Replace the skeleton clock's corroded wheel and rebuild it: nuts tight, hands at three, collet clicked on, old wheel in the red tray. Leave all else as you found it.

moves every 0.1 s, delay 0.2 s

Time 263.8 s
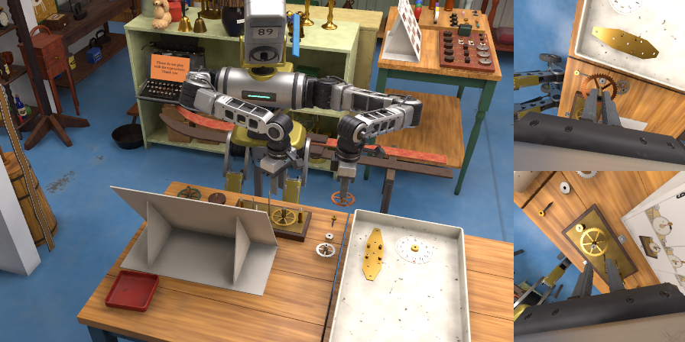C536 R509724537500600500437500422024e447664575 L554718526500600500482500402011e607679572

R449499511 L448490516e470486481
R449501511 L449491515e467488481
R449503510 L448492515e465489482
R450504510501501501500 L448495515e464490484
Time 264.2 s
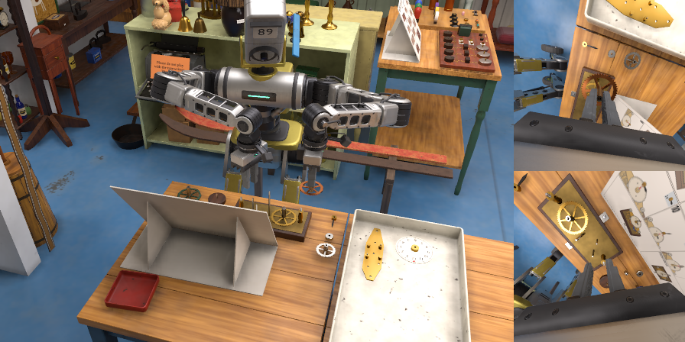C536 R487723542500600499437500423024e425661580 L532713532500600500482500402011e595674564

R450506510 L450499515e463492486
R450508510 L460506512
R450509510500500500500 L471512509
R452511510500501500500 L485516504
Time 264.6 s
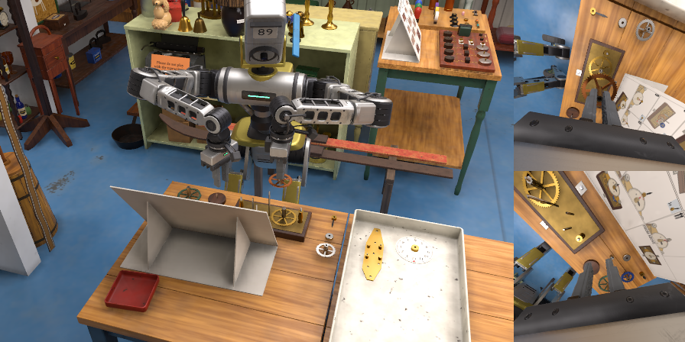C536 R465726545500600500436500423024e407663588 L511713538500600500482500402011e579670558

R452514510 L495515501
R454518509e471511526 L500511500
R458522509e476511524 L501506500
R470523506 L501503500
